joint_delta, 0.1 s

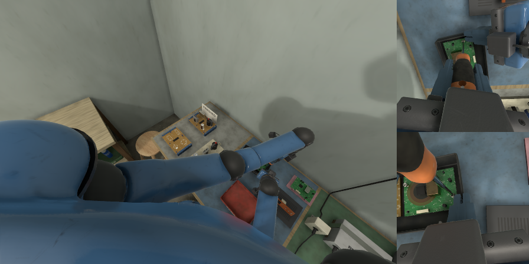R joints 4 -20 115 -15 -55 22, 448 -290 845, 62 -25 -74, -38 -92 -1, 2. L joints -51 55 40 0 -96 -85, 481 -279 964, 0 0 -100, -70 72 0, 33. Torso joints 708. Base. Camera 98 22 1622, 54 17 -83, 30 -95 0

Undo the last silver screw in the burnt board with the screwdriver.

R500500501501499500498 L500497501498503785490 B500500500
